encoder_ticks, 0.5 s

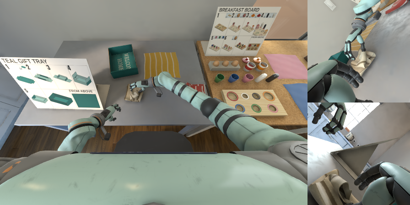R joints 45 12 -51 62 121 -50 -67, 449 117 838, 0 53 -85, 0 85 53, 37, tips 12 14 104, 18 64 105, 3 64 105. L joints -25 32 -15 144 33 -68 28, 278 204 868, 17 -6 -98, -92 34 -18, 36, tips 13 -15 104, 18 -64 105, 3 -64 105. Torso joints 297. Base. Head 0 60. Camera 93 0 1404, 43 0 -90, 0 -100 0
2565,2186,1472,2755,3428,1478,1288,37,12,14,104,18,64,105,3,64,105,1767,2407,1875,3682,2424,1277,2366,36,13,-15,104,18,-64,105,3,-64,105,297,0,0,2048,2048,2734

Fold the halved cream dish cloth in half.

2576,2156,1473,2720,3422,1483,1279,37,12,14,104,18,64,105,3,64,105,1765,2407,1874,3684,2421,1277,2367,36,13,-15,104,18,-64,105,3,-64,105,297,0,0,2048,2048,2734
